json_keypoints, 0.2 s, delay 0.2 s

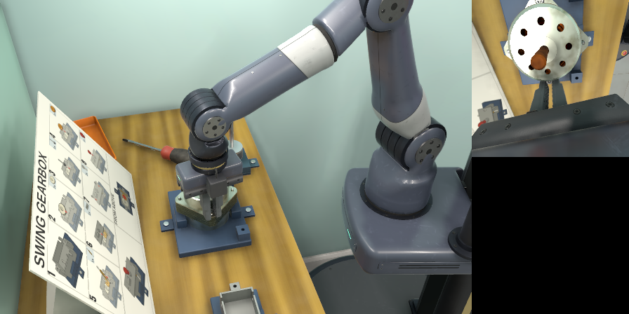R 475 183 84, 0 -1 -100, -91 -40 1, 10. Base. Camera 417 885 791, 1 -77 -63, -100 0 -1
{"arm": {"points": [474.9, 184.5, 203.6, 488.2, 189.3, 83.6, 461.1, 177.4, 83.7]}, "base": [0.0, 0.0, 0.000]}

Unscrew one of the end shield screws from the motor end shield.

{"arm": {"points": [473.3, 183.7, 206.5, 482.0, 190.6, 86.3, 464.0, 174.0, 86.6]}, "base": [-0.1, 0.1, 0.000]}
